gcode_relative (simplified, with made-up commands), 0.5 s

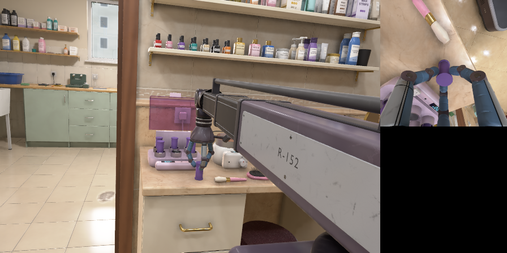R 12 -772 57, 0 0 -100, 89 46 0, 26, tips 0 -20 146, 19 11 146, -19 11 146. Camera 262 137 387, -21 -96 -20, -98 20 7

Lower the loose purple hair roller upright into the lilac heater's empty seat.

G91 G1 X0.1 Y-0.2 Z25.7 A0.0 B0.0 C0.0 S11.1
